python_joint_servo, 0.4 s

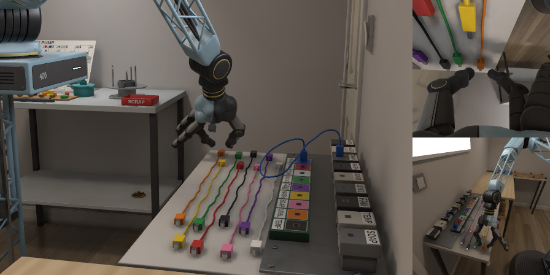R joints 41 65 55 124 122 -19 50, 581 186 46, 1 53 -85, -100 2 0, 28, tips 0 -27 176, 30 123 158, 0 25 178, -30 125 157. Torso joints 596. Base. Camera 799 -1277 394, -17 96 -22, 98 17 0
arm.servo_j([0.716, 1.133, 0.960, 2.156, 2.127, -0.335, 0.881])
arm.gripper.move(0.028)
arm.move_thumb(0.000, -0.027, 0.176)
arm.move_index(0.030, 0.123, 0.158)
arm.move_middle(0.000, 0.025, 0.178)
arm.move_ring(-0.030, 0.125, 0.157)
torso.move(0.596)
base.move(0.000, 0.000, 0.000)

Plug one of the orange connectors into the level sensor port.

arm.servo_j([0.720, 1.182, 0.931, 2.144, 2.101, -0.294, 0.865])
arm.move_thumb(0.000, -0.028, 0.176)
arm.move_index(0.030, 0.125, 0.157)
arm.move_middle(0.000, 0.024, 0.178)
arm.move_ring(-0.030, 0.124, 0.157)
